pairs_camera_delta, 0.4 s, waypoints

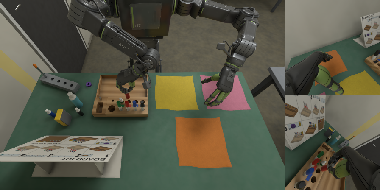R -79 -24 695, -3 49 87, -100 2 -5, 5, tips 15 35 124, 24 53 125, 6 57 125, -10 43 56, -22 42 51. L 291 -14 650, -44 43 79, 8 -85 51, 96, tips 15 12 123, 21 -106 124, 4 -106 125, -13 -107 122, -28 -104 102. Base. Camera 760, -2 -51 -86

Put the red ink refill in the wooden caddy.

R: position x=+1 y=+20 z=+35 rotation rx=+0.1 ry=+0.0 rz=+0.0 grip=-5 thumb thumb_x=-1 thumb_y=+6 thumb_z=-2 index index_x=+0 index_y=-2 index_z=-1 middle middle_x=+0 middle_y=-6 middle_z=-3 ring ring_x=+0 ring_y=-1 ring_z=+1 little little_x=+1 little_y=+0 little_z=+0 | L: position x=+0 y=+0 z=+0 rotation rx=+0.0 ry=+0.0 rz=+0.0 | base forward=+0 left=+0 turn_left=+0.0
